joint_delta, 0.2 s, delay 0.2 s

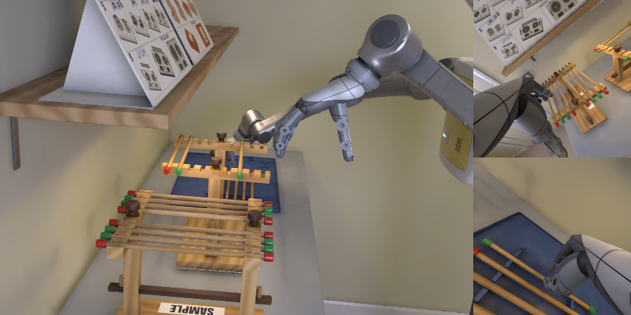R joints 53 60 -78 64 70 -25 28, 757 -509 55, 0 0 -100, 100 3 0, 5, tips 16 35 134, 17 66 136, 7 47 80, -11 43 71. L joints 22 86 8 130 80 -89 46, 519 430 461, 0 0 -100, -100 0 0, 104, tips 9 10 133, 25 -112 135, 6 -113 135, -11 -113 131. Torso joints 890. Base. Camera 616 1404 755, 4 -95 -31, -100 -7 6

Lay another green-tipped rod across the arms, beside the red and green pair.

R496486499477516509478501t500500500i500500500m500500500r500500500 L501500499500500500500500 B500500500
